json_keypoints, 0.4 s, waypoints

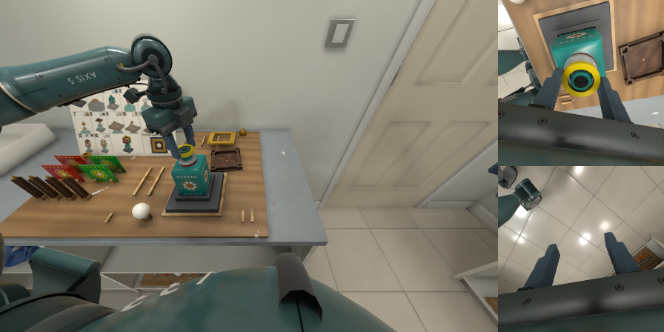R 379 -361 271, 0 1 -100, 88 -47 0, 63. L 424 262 208, 1 -1 -100, 97 -23 1, 48. Base. Head 12 43. Camera 110 17 475, 72 15 -68, 21 -98 0
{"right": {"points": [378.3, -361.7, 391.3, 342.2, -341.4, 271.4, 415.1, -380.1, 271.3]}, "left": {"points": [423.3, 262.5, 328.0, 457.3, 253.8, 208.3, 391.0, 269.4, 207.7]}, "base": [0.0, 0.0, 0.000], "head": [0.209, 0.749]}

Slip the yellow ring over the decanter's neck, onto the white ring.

{"right": {"points": [378.6, -361.8, 391.0, 342.7, -341.2, 271.0, 415.7, -380.0, 271.0]}, "left": {"points": [424.4, 262.7, 319.0, 452.4, 255.1, 199.0, 395.8, 268.1, 199.0]}}
